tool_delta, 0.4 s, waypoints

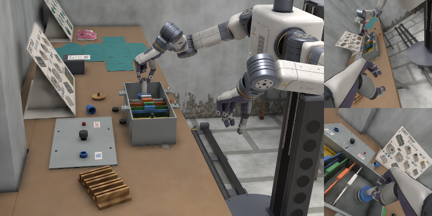R -58 610 1671, -3 100 3, -99 -2 -16, 6, tips 17 31 124, 16 59 126, 7 46 63, -10 43 56, -22 42 51. L 221 532 1100, -1 100 0, 43 0 -90, 35, tips 15 -22 125, 24 -71 125, 6 -72 126, -10 -40 66, -21 -39 59. Base. Camera 752, 1 40 92, 100 -3 0

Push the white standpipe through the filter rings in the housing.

R500500510501501500494t500514496i502484494m500499501r500500500l500500500 L500500500500500501501t500500500i500499500m500500500r500500500l500500500 B500500500
